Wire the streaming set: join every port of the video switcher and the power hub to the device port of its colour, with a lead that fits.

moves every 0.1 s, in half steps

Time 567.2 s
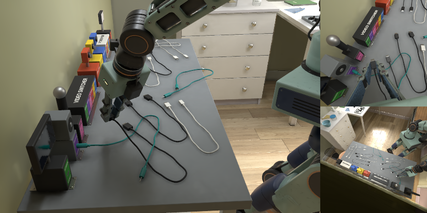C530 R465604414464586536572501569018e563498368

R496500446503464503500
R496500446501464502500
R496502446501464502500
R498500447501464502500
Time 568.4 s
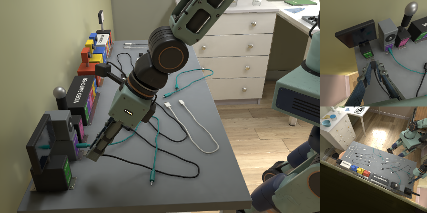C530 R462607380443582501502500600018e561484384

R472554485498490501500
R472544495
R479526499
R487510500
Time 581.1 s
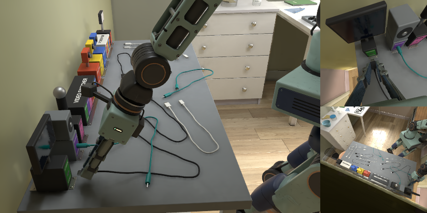C530 R458616377448586497495501600018e552490387

R494500499
R499502498
R499500498
hold
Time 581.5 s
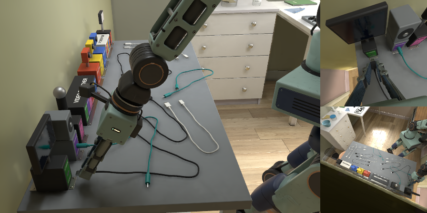C530 R457616377448586497496501600018e551490387

R498500501
R498500504
R498500501
R499500498
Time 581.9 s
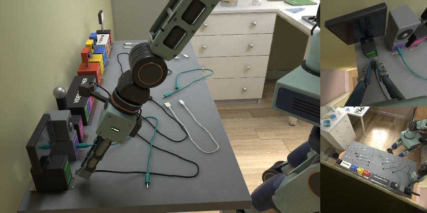C530 R457616377448586497495501600018e551490388

R496500498
R493500498
R492500499
R492500499
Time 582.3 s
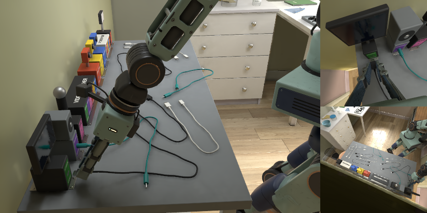C530 R456616377448586497496501600018e551491388

hold
hold
R500500500
hold
hold
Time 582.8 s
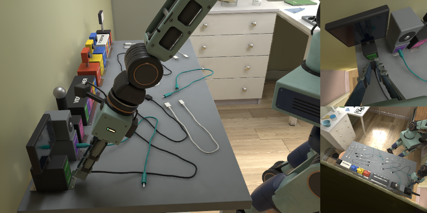C530 R455616377448586497496501600018e550491388

R511500501
R523500502
R528498500
R527500501
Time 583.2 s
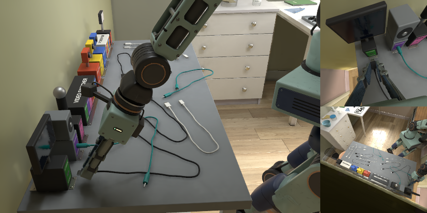C530 R459616377448586497495501600018e552489387

R518500500
R511500501502500499500
hold
hold
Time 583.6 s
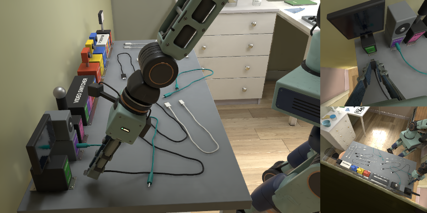C530 R462616377449586498495500600018e554488387

hold
hold
hold
R492500499
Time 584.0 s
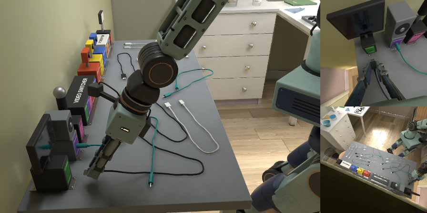C530 R462616377449586498495500600018e554488387

R484502500500500503500
R482502500
R482500500500500503500
R482500500500500503500
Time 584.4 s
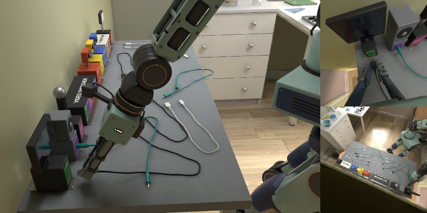C530 R458616377447585498496500600018e552490387

R482500500498500504500
R484500500
R486500502
R487502500
